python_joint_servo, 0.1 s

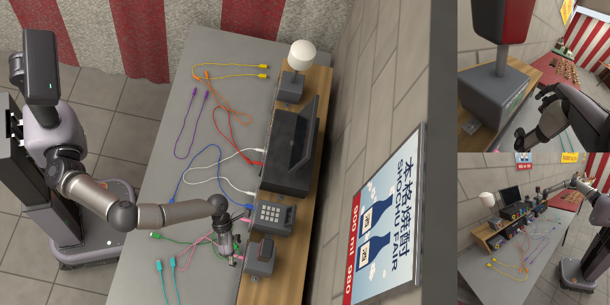R joints 126 49 30 76 72 75 -33, 570 -479 239, 43 -21 -88, -38 -92 4, 43, tips 14 0 95, 12 75 96, 6 36 62, -8 33 55. Torso joints 792. Base. Camera 357 -803 1816, 15 40 -91, 98 -21 7
arm.servo_j([2.198, 0.856, 0.524, 1.320, 1.261, 1.307, -0.584])
arm.gripper.move(0.043)
arm.move_thumb(0.014, 0.000, 0.095)
arm.move_index(0.012, 0.075, 0.096)
arm.move_middle(0.006, 0.036, 0.062)
arm.move_ring(-0.008, 0.033, 0.055)
torso.move(0.792)
base.move(0.000, 0.000, 0.000)

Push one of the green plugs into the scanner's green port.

arm.servo_j([2.331, 0.908, 0.498, 1.447, 1.243, 1.388, -0.582])
arm.gripper.move(0.040)
arm.move_thumb(0.013, 0.004, 0.096)
arm.move_index(0.013, 0.075, 0.096)
arm.move_middle(0.006, 0.037, 0.062)
base.move(0.000, 0.000, 0.001)
